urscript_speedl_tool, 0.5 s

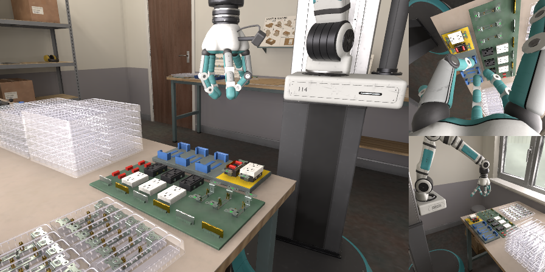R 47 97 643, 0 100 0, -96 0 27, 27, tips 0 -21 146, 112 -37 129, 13 18 147, -13 18 147, -113 -37 129. Base. Camera 1103, 0 30 95, 100 0 0

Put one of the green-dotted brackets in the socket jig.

speedl(in_tool([0.001, 0.001, 0.089, 0.00, 0.00, 0.00]), a=5)
rq_move(211)
set_thumb([0.000, 0.000, 0.000])
set_index([0.000, 0.000, 0.000])
set_middle([0.000, 0.000, 0.000])
set_ring([0.000, 0.000, 0.000])
set_little([0.000, 0.000, 0.000])
set_base([0.000, 0.000, 0.000])
